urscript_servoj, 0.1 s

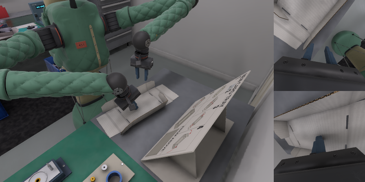R joints 106 40 -109 112 -73 54 -114, 711 -33 16, 1 42 -91, -1 -91 -42, 0. L joints 115 42 -109 126 102 -77 18, 597 102 69, 3 0 -100, -88 -47 -3, 38. Torso joints 461. Base. Camera 1145 -350 585, -60 46 -66, 61 79 -2
servoj([1.8457, 0.6981, -1.9111, 1.9585, -1.2672, 0.9351, -1.9926]) # right
rq_move(255) # right
servoj([2.0043, 0.7345, -1.9028, 2.2076, 1.7744, -1.3524, 0.3227]) # left
rq_move(168) # left
set_torso([0.461])
set_base([0.000, 0.000, 0.0000])

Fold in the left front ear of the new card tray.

servoj([1.8402, 0.6948, -1.9160, 1.9573, -1.2742, 0.9296, -1.9894]) # right
rq_move(254) # right
servoj([1.9768, 0.7732, -1.9360, 2.2404, 1.7182, -1.3306, 0.3219]) # left
set_torso([0.462])
set_base([0.000, 0.000, 0.0003])
